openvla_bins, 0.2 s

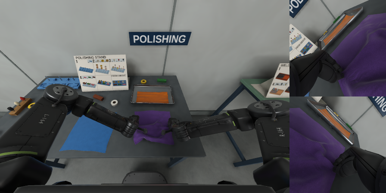R 166 203 644, 1 65 76, 8 -76 65, 0, tips 13 34 103, 18 45 105, 3 47 105, -10 42 102, -23 43 92. L -54 190 656, -1 65 76, -8 76 -64, 0, tips 12 -26 105, 17 -38 104, 4 -37 105, -10 -38 102, -24 -40 92. Base. Head 0 48. Camera 629, 0 -67 -74

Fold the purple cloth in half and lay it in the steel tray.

128 123 123 128 128 128 1 128 129 128 128 127 128 128 127 128 128 127 128 128 127 128 127 123 123 128 128 128 1 128 128 128 128 128 128 128 128 128 128 128 128 128 128 128 128 128 128 128 128
